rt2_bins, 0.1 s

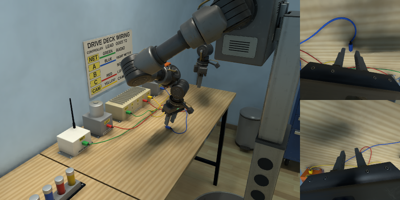R 343 -240 133, 9 4 -100, -48 88 -1, 30. L 350 106 44, 28 -9 -96, 31 95 0, 30. Base. Camera -166 1094 681, 49 -76 -42, -84 -54 0

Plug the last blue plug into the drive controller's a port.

0 128 128 128 128 128 128 186 128 128 123 128 128 128 186 128 128 128
